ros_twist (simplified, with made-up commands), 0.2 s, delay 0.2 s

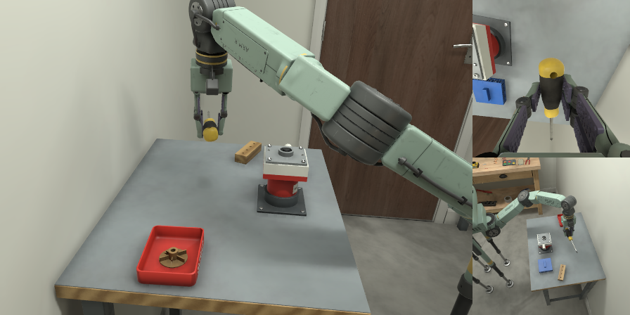R 751 -283 169, 0 -15 -99, 100 -1 0, 32. Base. Camera 777 517 473, -10 -90 -43, -100 9 4

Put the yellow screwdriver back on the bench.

twist: {linear: {x: 0.000, y: 0.000, z: 0.000}, angular: {x: 0.00, y: 0.00, z: 0.00}}
gripper: {position: 0.000}
cmd_vel: {linear: {x: -0.001, y: 0.003}, angular: {z: 0.00}}
